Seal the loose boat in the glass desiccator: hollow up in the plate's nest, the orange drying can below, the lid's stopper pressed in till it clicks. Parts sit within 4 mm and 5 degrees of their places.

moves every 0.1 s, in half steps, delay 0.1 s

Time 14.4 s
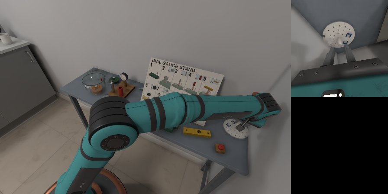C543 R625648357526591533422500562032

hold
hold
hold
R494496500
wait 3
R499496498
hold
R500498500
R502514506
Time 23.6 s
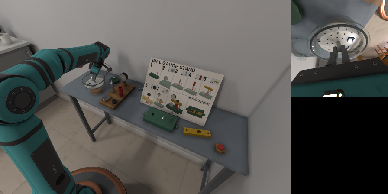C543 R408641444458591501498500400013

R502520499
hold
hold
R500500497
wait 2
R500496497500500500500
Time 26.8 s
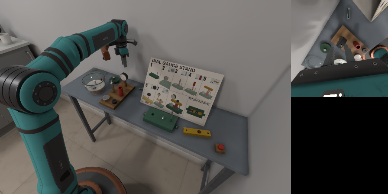C543 R467618453504600503543501410030

R603588466513476475500
R585598466510484484500
R560594472
R541582477
R524570485
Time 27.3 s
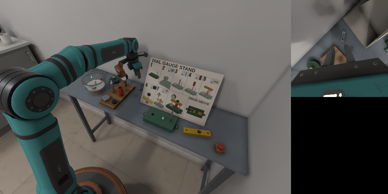C543 R487637447517598512555501416030

R515562490
R509556495
R506546498
R503530497
R502514499
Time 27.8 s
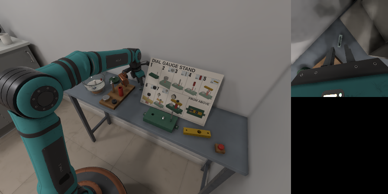C543 R491651446517598512555501416030

hold
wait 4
R497496500
hold
R496496498
hold
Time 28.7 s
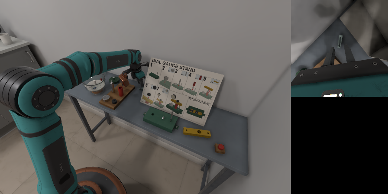C543 R491652446517598512555501416030

hold
hold
R501516502499498498500
R505532503
R507546505
R505544503
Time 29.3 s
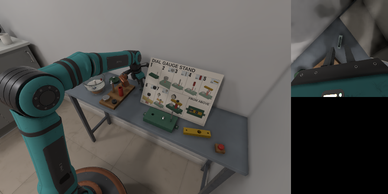C543 R491654446517598512555500417030

R504536502
R504526502
R503516500
hold
hold
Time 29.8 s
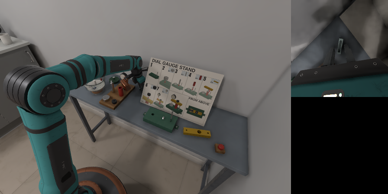C543 R493662447518598512556500417030

hold
R499498498500500500478
hold
hold
hold
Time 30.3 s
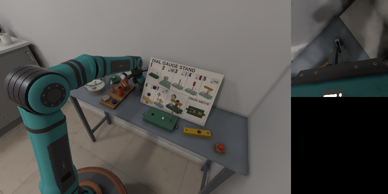C543 R493663447517598512556500417012

hold
R499496498500500500495
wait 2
R492482499
R486466499
R482452500
R482448497
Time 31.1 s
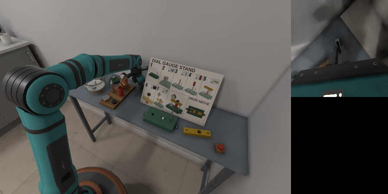C543 R491660447517598511556500417012

R482446497
R480442496
R474428491
R466414485
R455398476500506500500
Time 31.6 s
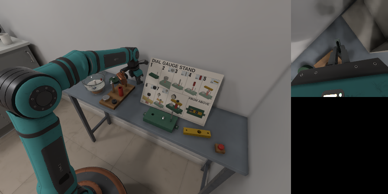C543 R487647447517598511556500417012

R444392466500512500500
R432396458500524500500
R420406453500532500500
R404424451500542500500
R393442453500546500500
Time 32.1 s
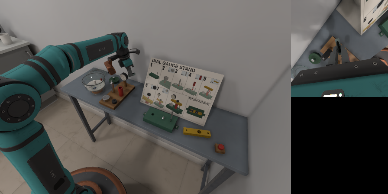C543 R473625438519598509542500409012

R381464461500552500500
R376484470500554500500
R371502485498556501500
R369512495498554501500
R369520505500554503500
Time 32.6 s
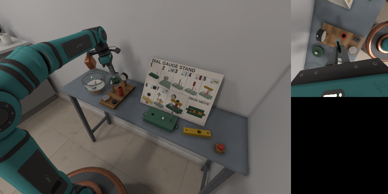C543 R446620432522598500503500400012

R369526511501552502500
R371528517501550502500
R371530519501546502500
R378532521500538503500
R388534518500528503500
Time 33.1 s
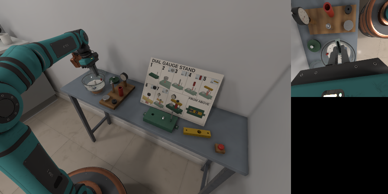C543 R418625435520598493465500406012

R421538513498518501500
R454540505
R483530502501502502500
hold
hold
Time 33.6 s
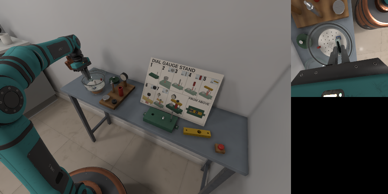C543 R404633437519598490455500411012

hold
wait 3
R503498497
hold
R503498497
hold
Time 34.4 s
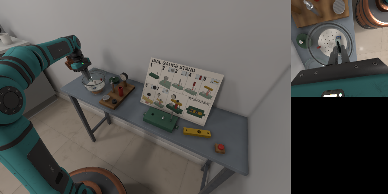C543 R405633437519598491455500410012

hold
R502514499
R502530499
R502546499
R502550496
R500546497
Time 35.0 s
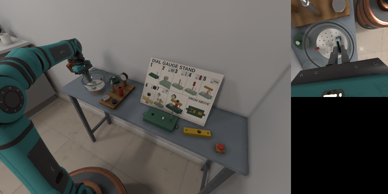C543 R405639437519598491455500410012

R500538497
R502522499
hold
hold
R500498497
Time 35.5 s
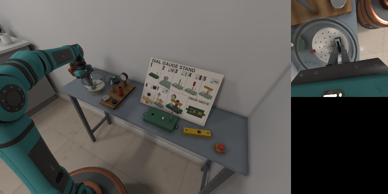C543 R405646437519598491455500410012

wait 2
R500502500
R499506498
R499510498
R500510497
R502506499500502500500
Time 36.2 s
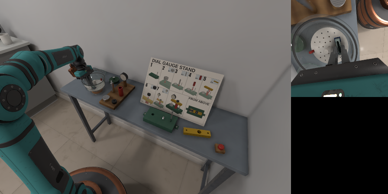C543 R405648437519598491455500410012

R502502499
hold
hold
R500498497500500500510
R500498497500500500506
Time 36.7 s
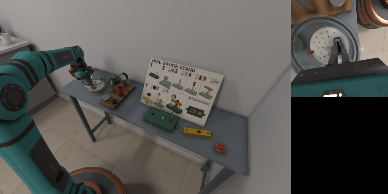C543 R405648437519598490455500411014

hold
hold
hold
hold
hold
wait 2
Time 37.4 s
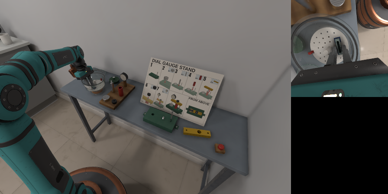C543 R405648437519598490455500411018

hold
R502482499
R502464499
R502436499
R500416503501500502500
R495402528505506509500
R490402562510514518535
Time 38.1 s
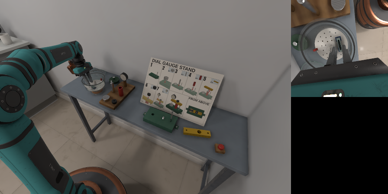C543 R405639437518598490455500411018

R486422600514520525500
R481450625518526530500
R479484637523528533500
R479508643527530535500
R477530642529530533500
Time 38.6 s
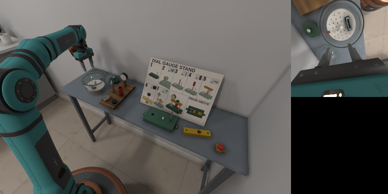C543 R401625458500600500442500419053

R480544639529528530500
R483556626525524526500
R485560608523520520500
R489556576517514514500
R493548543
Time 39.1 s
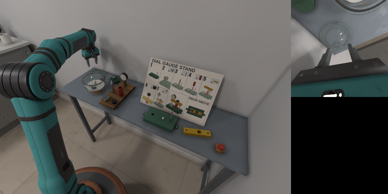C543 R397634487480596520427500432053

R497530518505504503500
hold
hold
hold
R494514502501500502500
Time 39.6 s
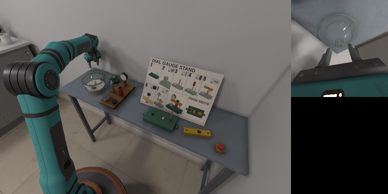C543 R396641493478594525424500435053

R488532508
R486544512
R488542511
R491534508
R492526507
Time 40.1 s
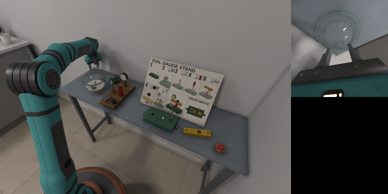C543 R394648495478594526424500435053

R495516504
hold
hold
hold
hold
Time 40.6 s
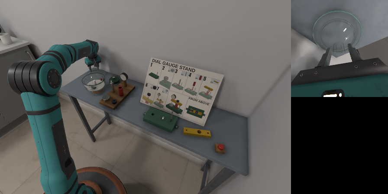C543 R392652496478594526424500435053

hold
R502496499500500500472
hold
hold
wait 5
R500482497
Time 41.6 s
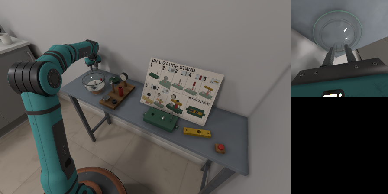C543 R393652497478594526424500435034

R500466497
R500440494503502500500
R502420490503508500500
R506396482501516502500
R509382471500524500500
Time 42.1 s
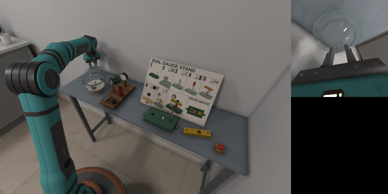C543 R392642496478594527422500437034

R516376454500532500500
R521384436500538500500
R530400418501540502500
R535420403501542502500
R539444389500542500500
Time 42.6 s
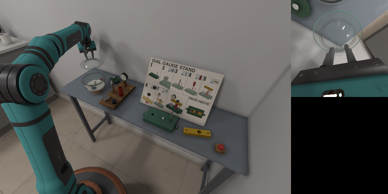C543 R397618484486594532409500459034

R542464381500542500500
R543484375500540500500
R543498375500538500500
R538512379500534500500
R533522392500530500500
